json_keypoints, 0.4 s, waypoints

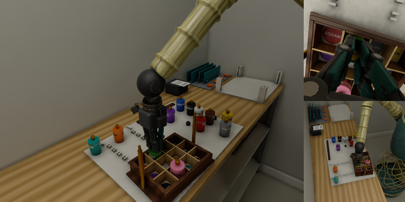R 597 172 965, 0 1 -100, 4 -100 -1, 11. Base. Camera 186 482 1390, 71 -54 -44, -63 -78 -6
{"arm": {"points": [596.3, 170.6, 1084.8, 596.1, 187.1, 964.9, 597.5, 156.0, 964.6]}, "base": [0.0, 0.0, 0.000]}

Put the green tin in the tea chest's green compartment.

{"arm": {"points": [596.3, 170.1, 1083.6, 595.9, 195.4, 963.8, 598.0, 147.1, 963.3]}}
